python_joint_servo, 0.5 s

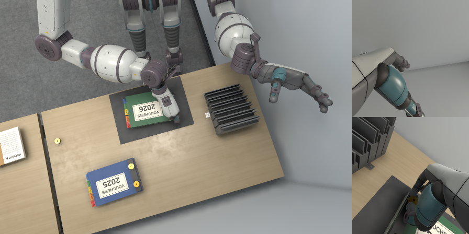R joints 23 28 -59 118 -1 -76 53, 457 31 45, 2 2 -100, 97 23 2, 7, tips 24 39 133, 26 77 135, 9 55 79. L joints 2 12 5 130 114 31 -3, 574 371 524, 81 -18 56, -23 -97 2, 119, tips 21 14 152, 30 -130 154, 6 -130 154. Torso joints 569. Base. Camera 703 12 1189, -19 3 -98, 13 99 1
right.servo_j([0.405, 0.494, -1.037, 2.065, -0.014, -1.329, 0.925])
right.gripper.move(0.007)
right.move_thumb(0.024, 0.039, 0.133)
right.move_index(0.026, 0.077, 0.135)
right.move_middle(0.009, 0.055, 0.079)
left.servo_j([0.033, 0.214, 0.091, 2.267, 1.986, 0.542, -0.055])
left.gripper.move(0.119)
left.move_thumb(0.021, 0.014, 0.152)
left.move_index(0.030, -0.130, 0.154)
left.move_middle(0.006, -0.130, 0.154)
torso.move(0.569)
base.move(0.000, 0.000, 0.000)

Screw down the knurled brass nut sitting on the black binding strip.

right.servo_j([0.265, 0.134, -0.899, 1.908, -0.509, -1.914, 1.484])
right.gripper.move(0.004)
right.move_thumb(0.025, 0.040, 0.133)
right.move_index(0.027, 0.074, 0.134)
right.move_middle(0.009, 0.055, 0.080)
left.servo_j([0.032, 0.212, 0.090, 2.267, 1.982, 0.541, -0.053])
left.move_thumb(0.021, 0.013, 0.152)
